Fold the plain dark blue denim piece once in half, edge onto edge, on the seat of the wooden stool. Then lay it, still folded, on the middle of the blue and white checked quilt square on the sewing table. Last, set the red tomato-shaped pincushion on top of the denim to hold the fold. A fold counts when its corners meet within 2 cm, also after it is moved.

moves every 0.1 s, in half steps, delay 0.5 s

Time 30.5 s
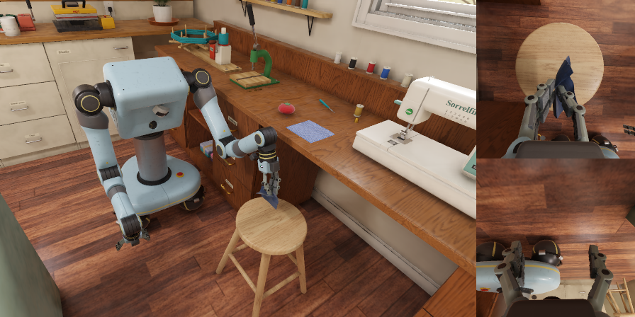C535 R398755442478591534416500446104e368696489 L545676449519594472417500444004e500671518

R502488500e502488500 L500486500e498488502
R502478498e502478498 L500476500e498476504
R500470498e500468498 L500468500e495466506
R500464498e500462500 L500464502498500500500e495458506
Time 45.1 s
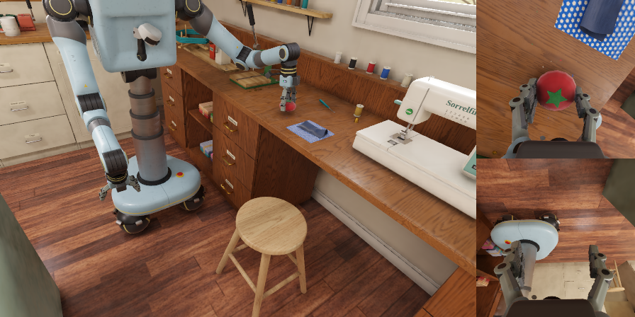C535 R398680442478591534416500446104e368613488 L564618528511599492445500416064e516589595

L513498471
L526498440
L534498417
L541500408
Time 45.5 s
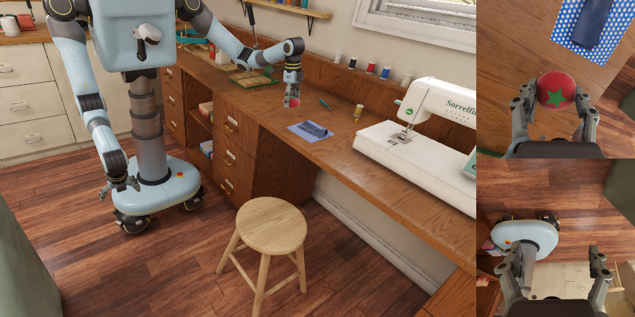C535 R398680442478591534416500446104e368613488 L566613524511599492445500416064e517588588

L547504406
L549514412
L539528433
L528538459
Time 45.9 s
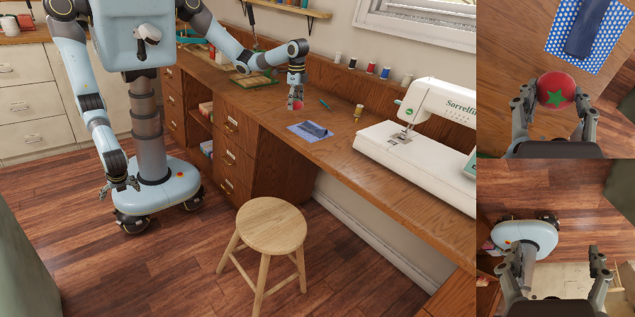C535 R398680442478591534416500446104e368613489 L570613516511599492445500416064e516589579

L516536481498500496500
L507526493498500496526
L502516498
hold
